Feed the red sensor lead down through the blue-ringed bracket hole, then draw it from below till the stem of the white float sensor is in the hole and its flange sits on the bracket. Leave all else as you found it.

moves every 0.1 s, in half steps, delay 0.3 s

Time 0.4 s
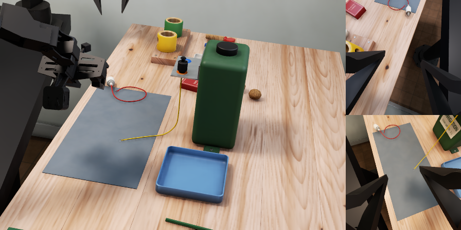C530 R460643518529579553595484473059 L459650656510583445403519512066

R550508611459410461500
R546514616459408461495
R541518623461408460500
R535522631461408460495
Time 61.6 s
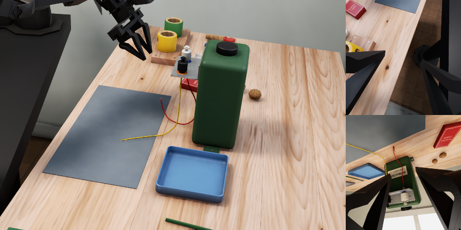C530 R492641564563574478533500594046 L459650656510583445403519512066

hold
hold
hold
hold
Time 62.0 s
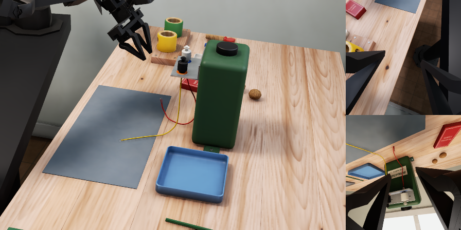C530 R492641564563574478533500594046 L459650656510583445403519512066

done
